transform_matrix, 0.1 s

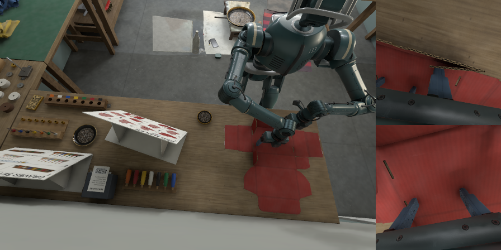R 494 -48 15, 9 0 -100, -1 100 0, 86. L 399 56 39, 10 -14 -98, 0 99 -14, 0. Base. Camera 773 -484 906, -38 -1 -93, -7 100 2
right matrix: -0.996 -0.006 0.090 0.494 -0.006 1.000 0.002 -0.048 -0.090 0.001 -0.996 0.015; gripper: 0.086
left matrix: -0.995 0.000 0.097 0.399 -0.014 0.990 -0.143 0.056 -0.096 -0.144 -0.985 0.039; gripper: 0.000
base: 0.000 0.000 0.000

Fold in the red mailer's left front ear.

right matrix: -0.996 -0.008 0.086 0.494 -0.007 1.000 0.010 -0.048 -0.086 0.010 -0.996 0.000
left matrix: -0.996 0.000 0.093 0.399 -0.013 0.989 -0.146 0.057 -0.092 -0.146 -0.985 0.038; gripper: 0.001
